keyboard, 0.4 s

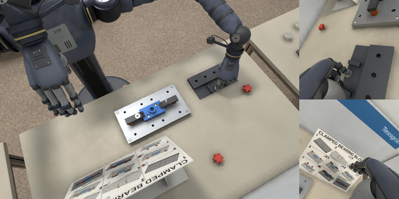R -214 421 223, 0 100 0, 37 0 -93, 96, tips 15 -12 123, 21 106 124, 4 106 125, -13 107 122, -28 104 102. L 283 793 458, 5 98 20, 22 -20 95, 50, tips 15 -2 124, 15 -90 126, 6 -43 74, -10 -41 66, -21 -39 59. Base. Camera 825, -5 91 41, 100 5 0

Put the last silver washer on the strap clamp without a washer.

L> a1 r11 s5 k1 z2 index 1 -1 0
